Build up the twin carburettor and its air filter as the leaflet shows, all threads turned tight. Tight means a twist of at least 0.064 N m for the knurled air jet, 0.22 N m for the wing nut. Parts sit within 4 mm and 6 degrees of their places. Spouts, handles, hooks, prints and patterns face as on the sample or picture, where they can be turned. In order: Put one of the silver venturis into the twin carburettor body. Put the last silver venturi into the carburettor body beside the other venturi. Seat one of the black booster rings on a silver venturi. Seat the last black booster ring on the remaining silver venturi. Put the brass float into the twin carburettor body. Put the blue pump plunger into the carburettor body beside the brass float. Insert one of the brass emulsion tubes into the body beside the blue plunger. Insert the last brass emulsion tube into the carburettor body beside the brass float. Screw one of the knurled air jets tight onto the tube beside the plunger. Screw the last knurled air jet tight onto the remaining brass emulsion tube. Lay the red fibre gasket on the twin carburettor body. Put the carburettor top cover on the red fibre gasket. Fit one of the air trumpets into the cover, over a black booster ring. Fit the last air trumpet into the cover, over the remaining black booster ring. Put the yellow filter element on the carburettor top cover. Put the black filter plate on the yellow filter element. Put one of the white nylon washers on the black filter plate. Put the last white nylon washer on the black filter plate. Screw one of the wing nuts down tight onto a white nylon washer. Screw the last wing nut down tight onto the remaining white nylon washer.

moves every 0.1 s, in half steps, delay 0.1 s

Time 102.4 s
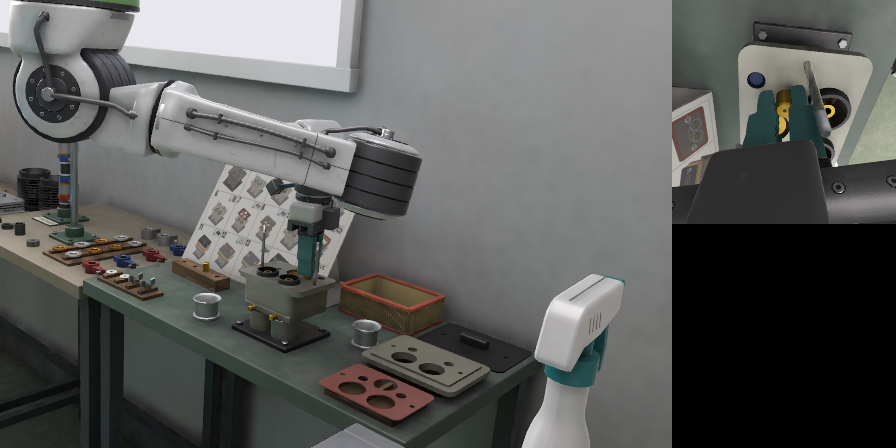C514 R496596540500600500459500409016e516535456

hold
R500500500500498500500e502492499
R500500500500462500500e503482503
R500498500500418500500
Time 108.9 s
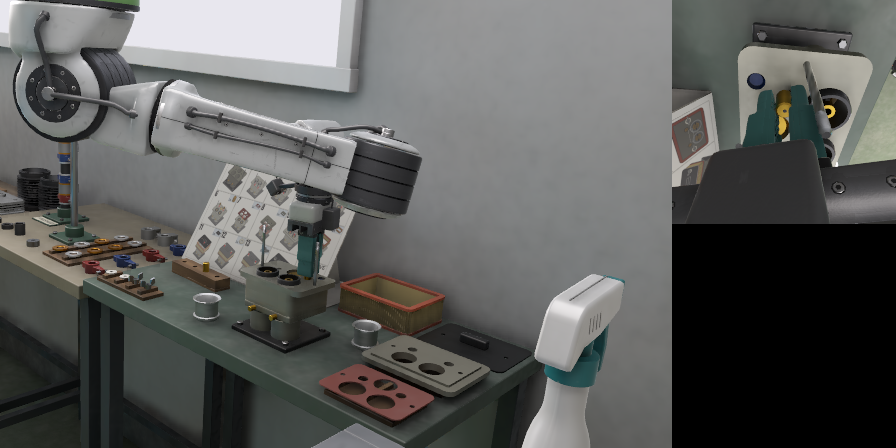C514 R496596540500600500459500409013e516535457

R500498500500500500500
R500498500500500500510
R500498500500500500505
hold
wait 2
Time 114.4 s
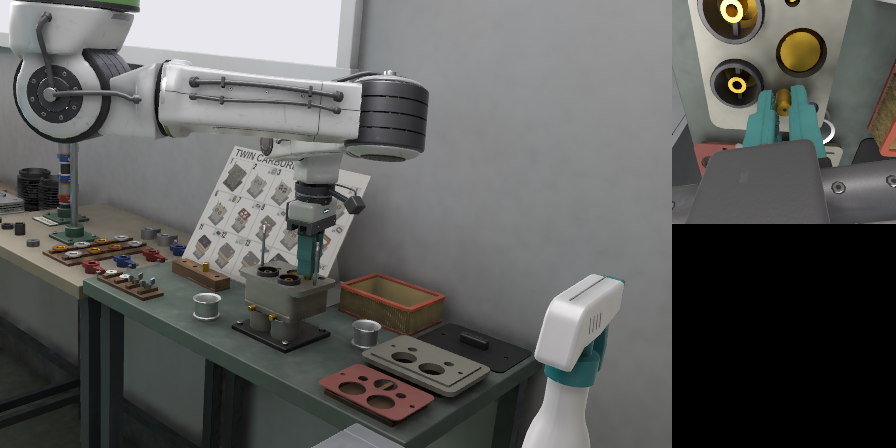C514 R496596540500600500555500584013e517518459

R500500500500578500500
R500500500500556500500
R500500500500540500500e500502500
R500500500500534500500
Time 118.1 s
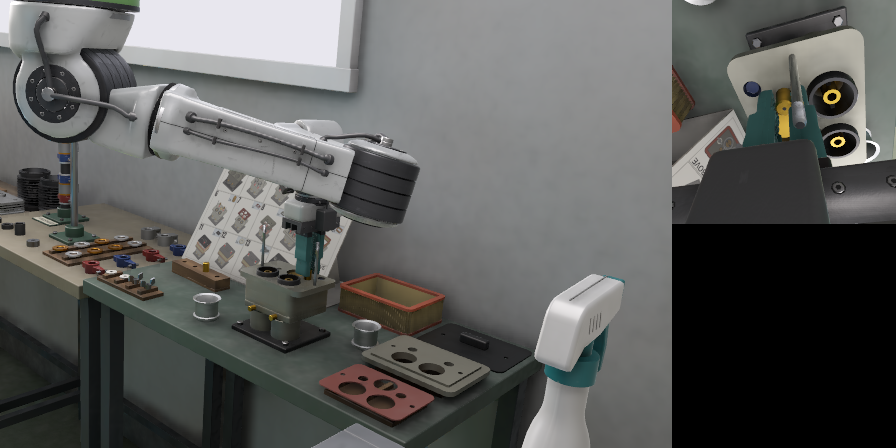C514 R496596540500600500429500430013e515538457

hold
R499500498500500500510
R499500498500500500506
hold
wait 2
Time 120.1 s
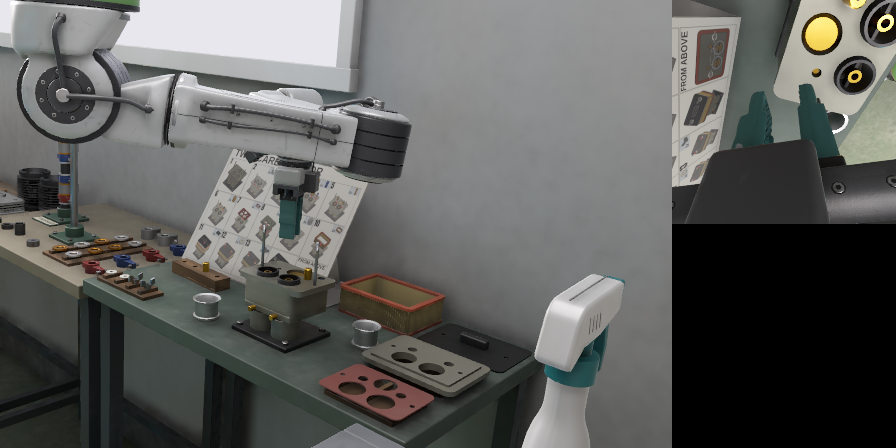C514 R484586563500600500493500400025e513529484

R463510549500420500500e483498553
R464510547503420501500e482498550
R462512546502418499500e480496550
R461514544500418500500e478496551
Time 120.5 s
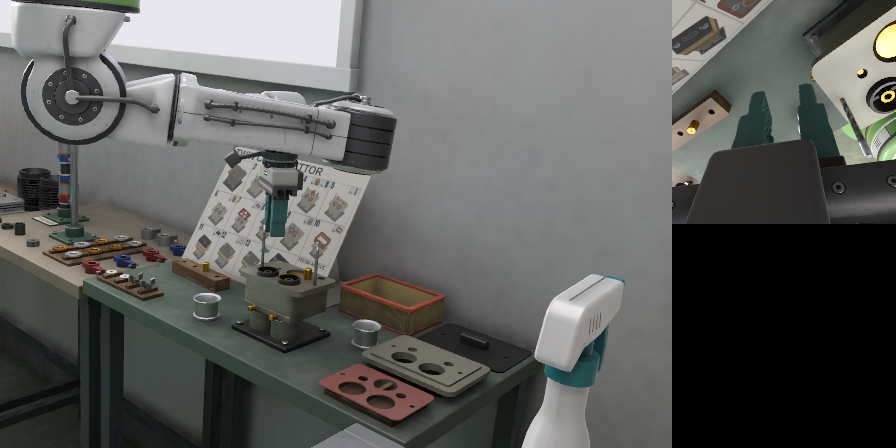C514 R477588572500600500543500410025e510528493

R459514542500418500500
R459514542500418500500
R454516542500418500500
R452518542500418500500e469500549
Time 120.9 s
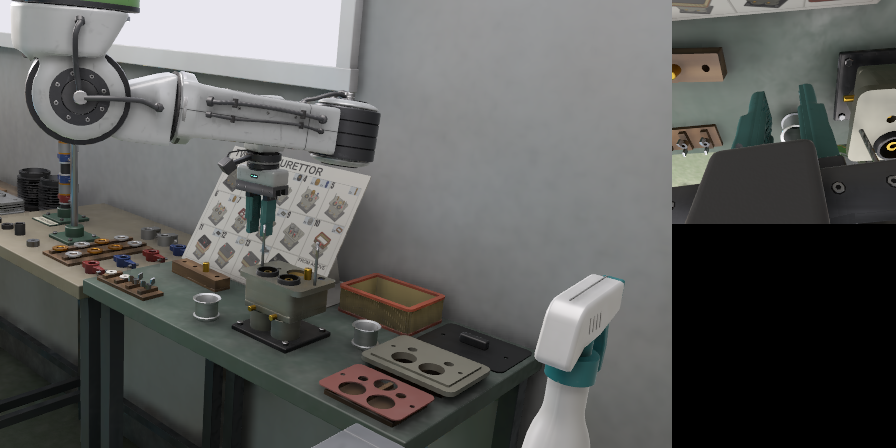C514 R469591581500600500587500450025e505528504

R447520544502418499500e466496553
R441520546502420499500
R431522549500424500500
R424526551500432500500
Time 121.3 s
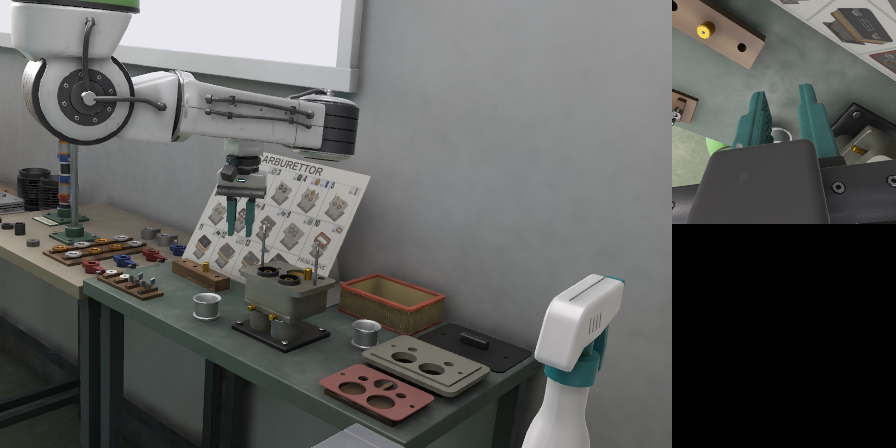C514 R458595591500600500600500507025e498529515

R425540549500454500500e441518558
R437550539500478500500e445526547
R461554523e462530527
R484550509e480528510
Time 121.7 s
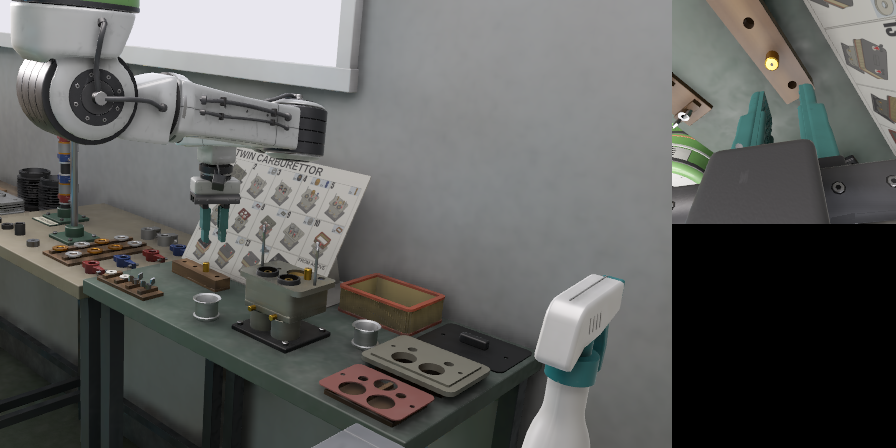C514 R443603601500600499591500541025e486533527

R496532501e496516499
R500514500
hold
hold
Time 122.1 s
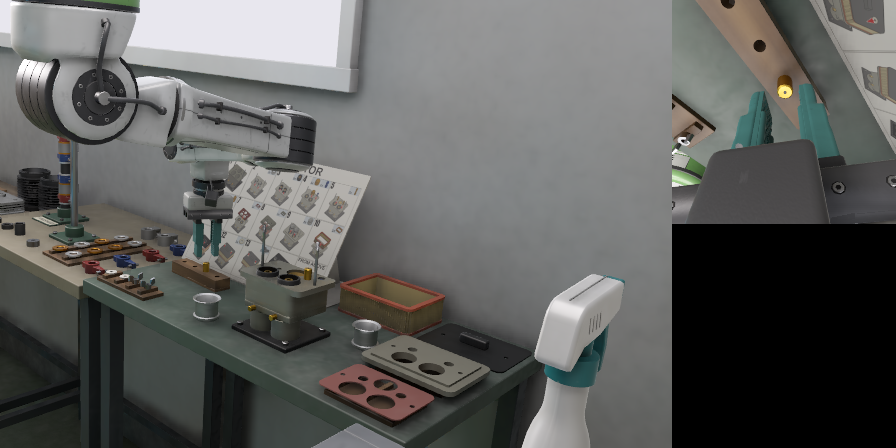C514 R441611602500600500591500541025e483537529

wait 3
R499498498
hold
hold
R502498499
hold
hold
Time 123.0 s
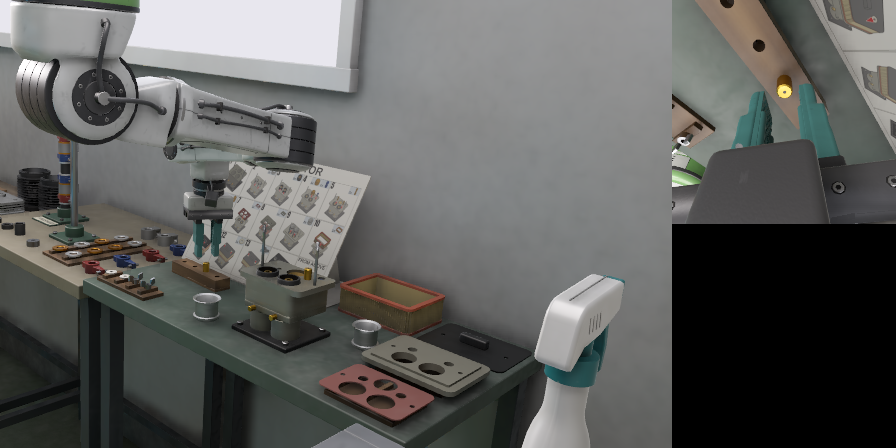C514 R441611602500600500591500541025e483537529

R497514499
R499526498
R500530500
R501524502
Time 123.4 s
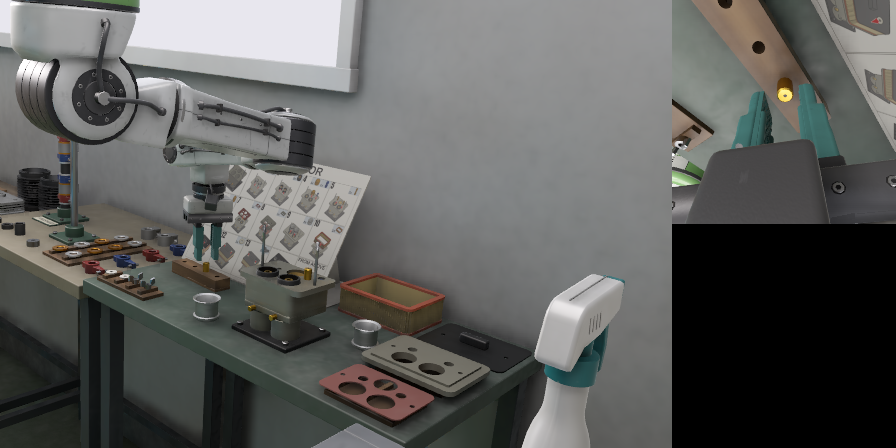C514 R441613601500600499591500541025e483538528

R500516500
R499508498
hold
hold
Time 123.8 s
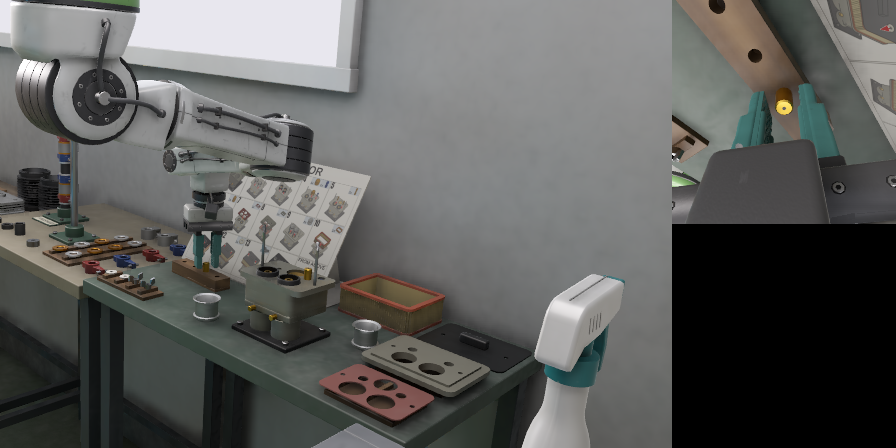C514 R441617602500600500591500541025e482540528

hold
R500500500500500500483
hold
hold
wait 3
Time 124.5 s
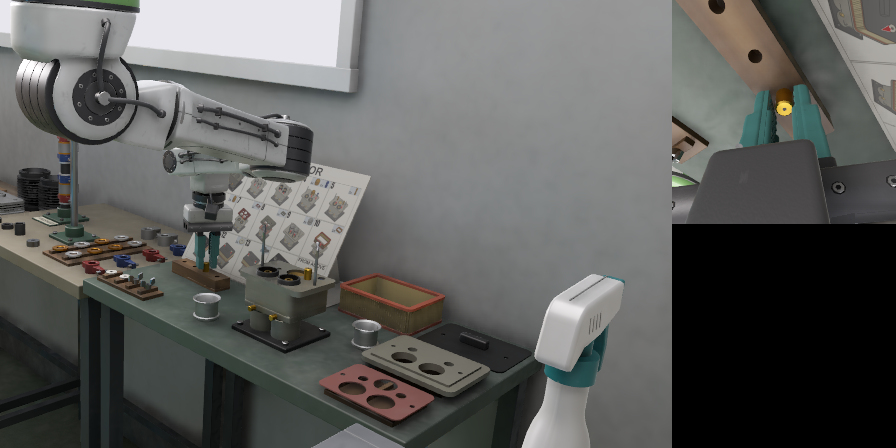C514 R441617602500600500591500541014e482541528

hold
hold
R502484499
R504456499
R520436490501488502500e527460487
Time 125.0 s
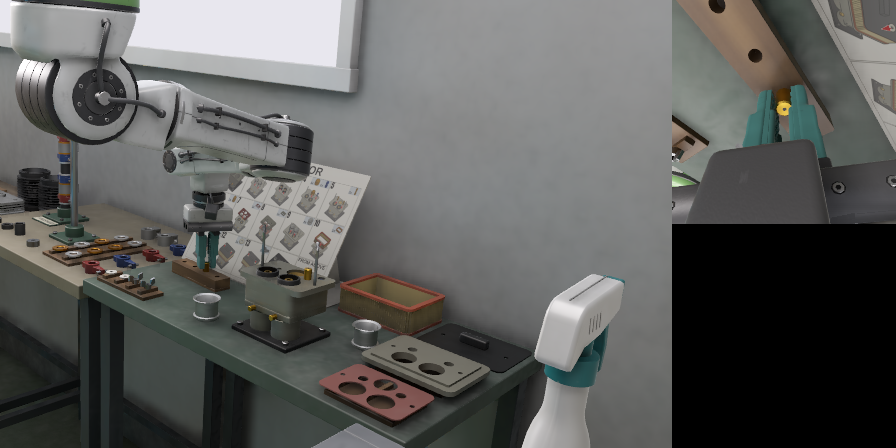C514 R441616602500600500591500541013e482540528

R547434477500470500500e545450471
R568444468500450500500
R569458466500432500500
R565468467500420500500
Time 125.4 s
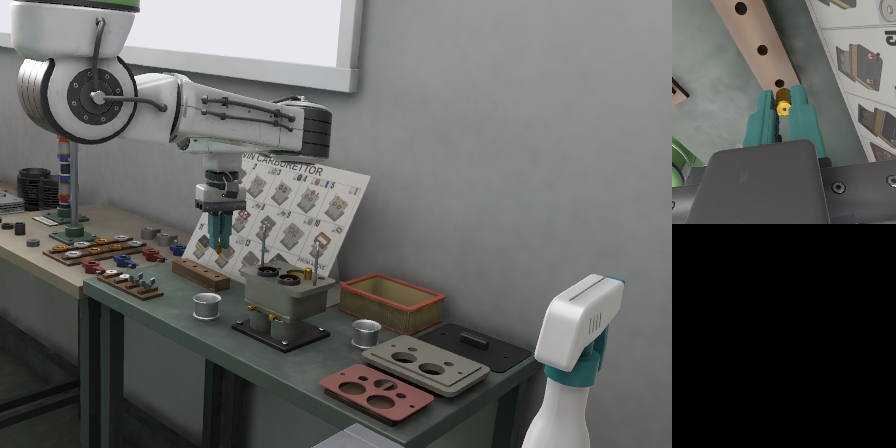C514 R450604598500600500581500559013e490532523

R557474467500416500500e537474459
R551476469500416500500e532472463
R549478470497416499500e528474464
R547478470497416499500e528476462
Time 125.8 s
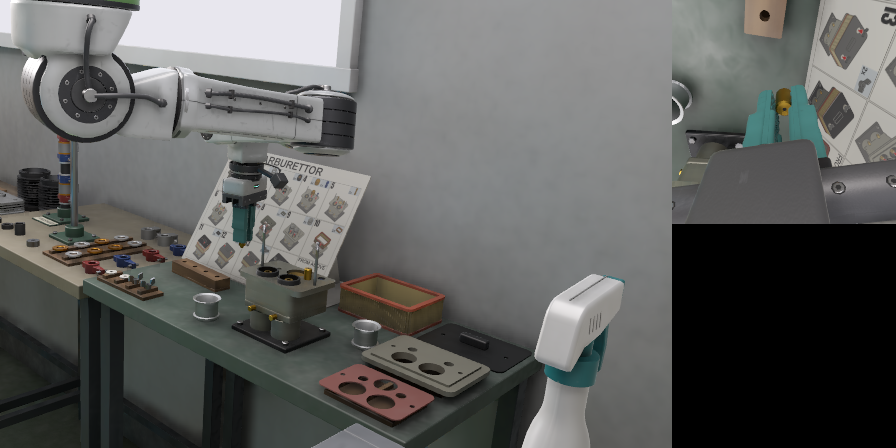C514 R462598591500600501534500594013e499526514

R543478472500416500500e527478460
R540478468500414500500e525482461
R540478468500414500500e523480461
R539478465500416500500e524480457
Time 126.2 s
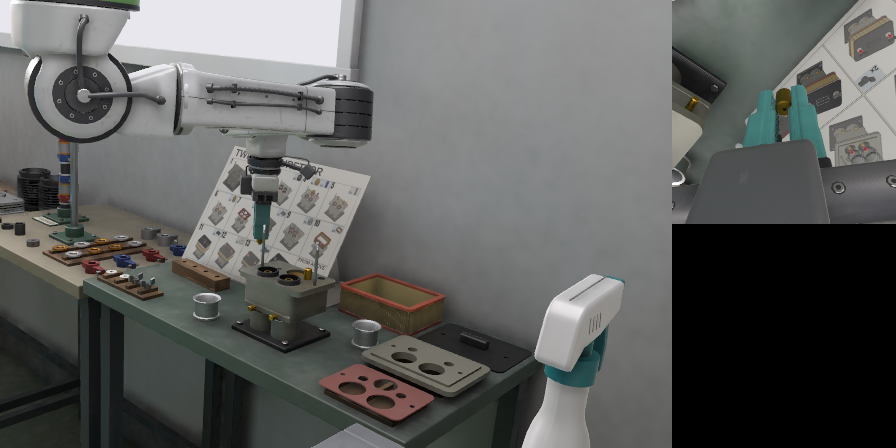C514 R473593584500600500466500594013e506521504

R539478463500416500500e524478455
R537478457500416500500e521482454
R534478454498416501500e522480449
R531480446498416501500e522480443
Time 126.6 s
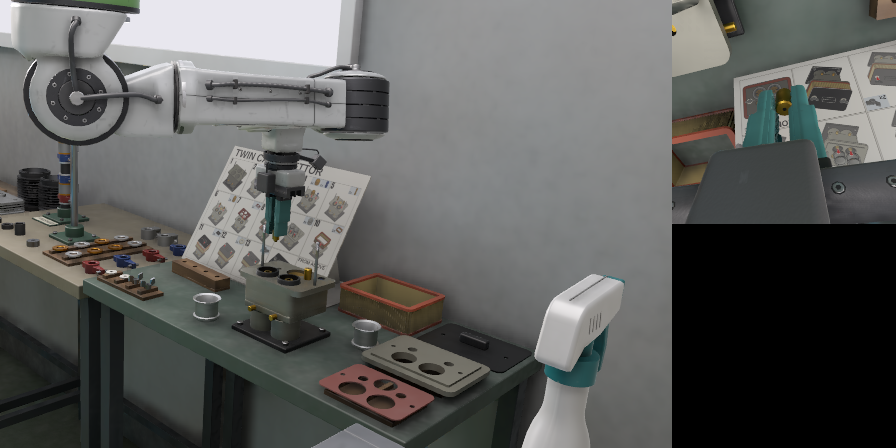C514 R480589576500600500423500564013e509518496

R524484438500416500500e522484436
R514492424500424500500
R497502411500440500500
R486522423500462500500
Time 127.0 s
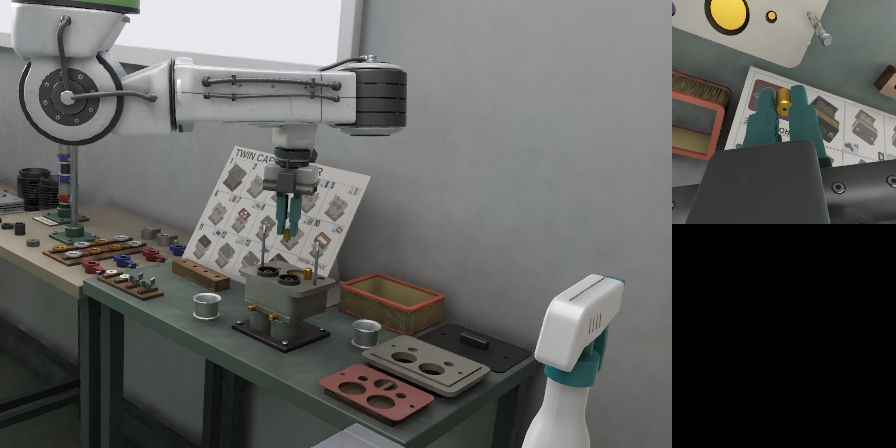C514 R485586563500600500400500510013e514514483

R488538454
R492540482498496501500
R498524494
hold
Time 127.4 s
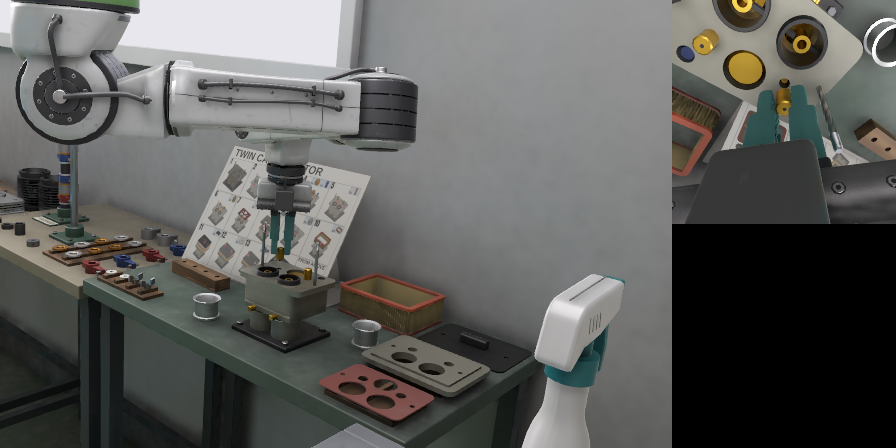C514 R483592552500600500400500492013e516518474

hold
hold
R498502501
R498506501
R500508500
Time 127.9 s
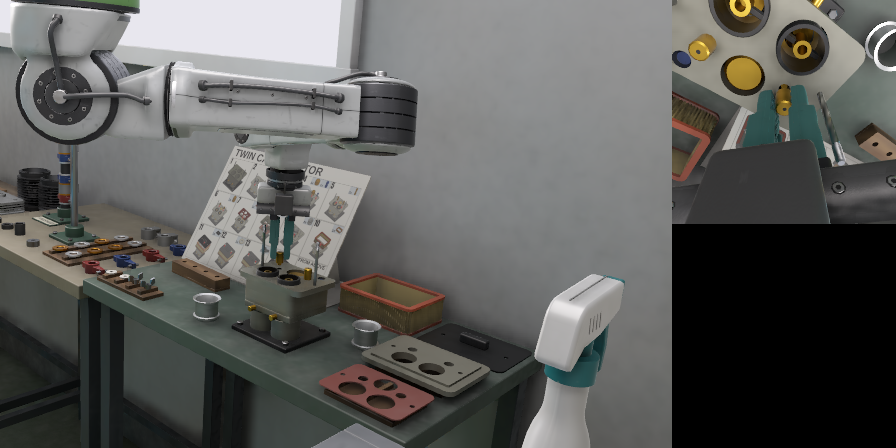C514 R483594552500600500400500492013e516519474

R500508500e499496504
R500506500e500498500
R500506500e500502500
R500506500
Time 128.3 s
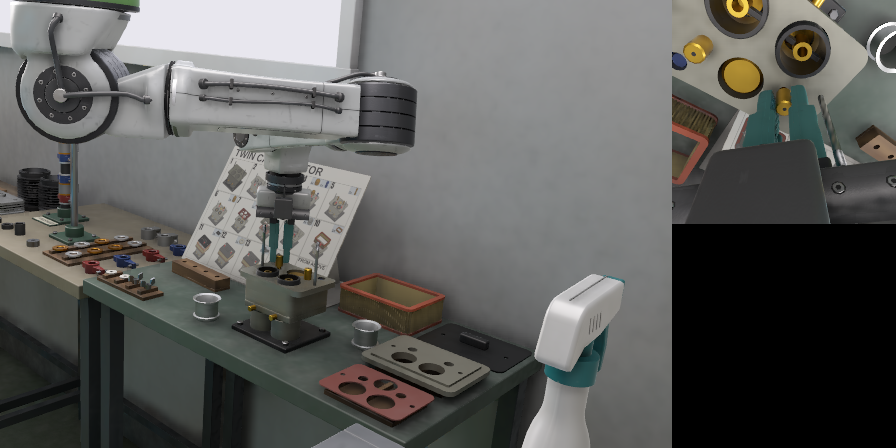C514 R483595552500600500400500492013e516519475

hold
R500500500
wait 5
R500500500500544500500
R500500500500586500500
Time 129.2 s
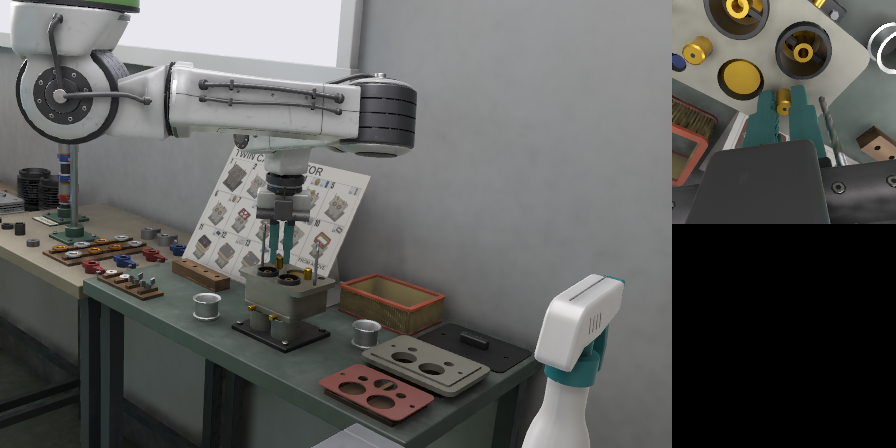C514 R483596552500600500400500496013e516520475

R499500498500606500500
R499500498500606500500e499512498
R499500498500606500500
R499500498500606500500
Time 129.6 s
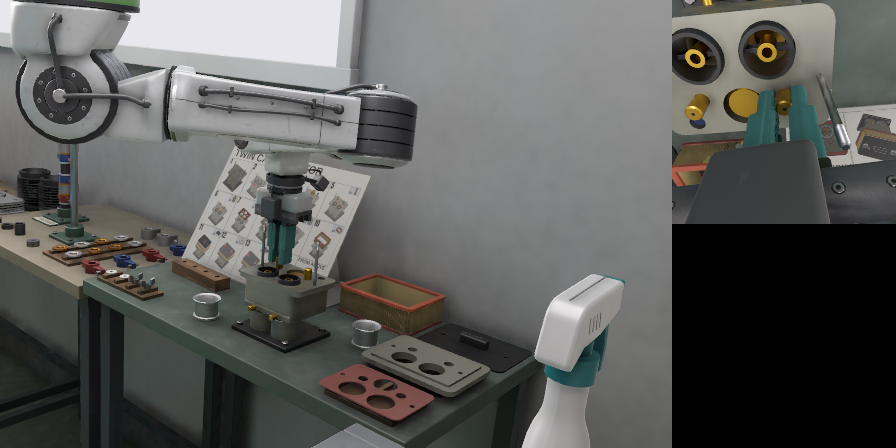C514 R483596552500600500424500565013e516523474

R499500498500608500500
R499500498500608500500e498514501
R500500500500608500500
R499500498500606500500
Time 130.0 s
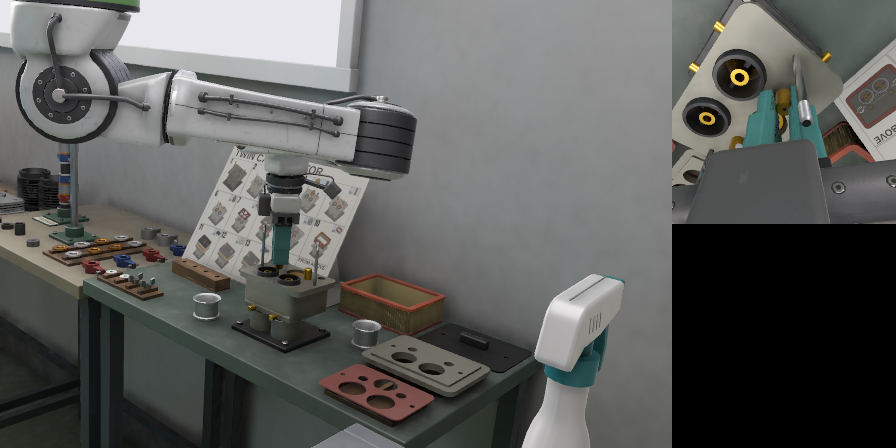C514 R483596552500600500492500600013e516527473

R499500498500606500500
R499500498500608500500e497518499
R499500498500608500500
R500500500500606500500
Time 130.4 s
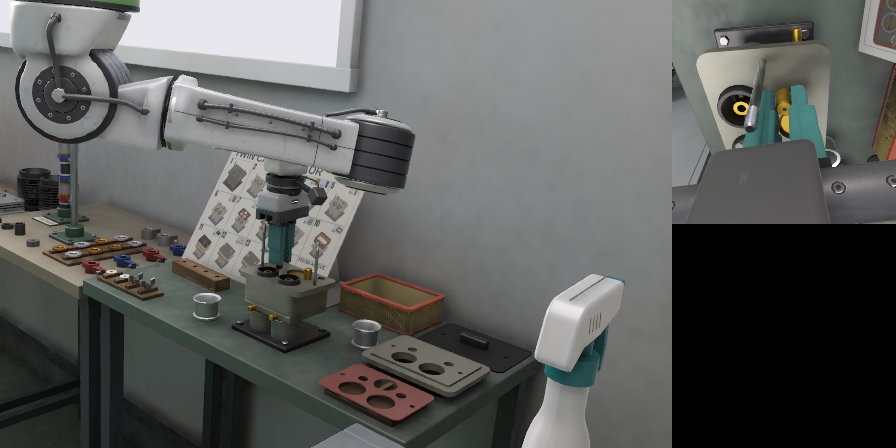C514 R483596552500600500572500570013e515532472

R500500500500606500500e497518499
R500500500500608500500
R500500500500608500500
R500500500500608500500
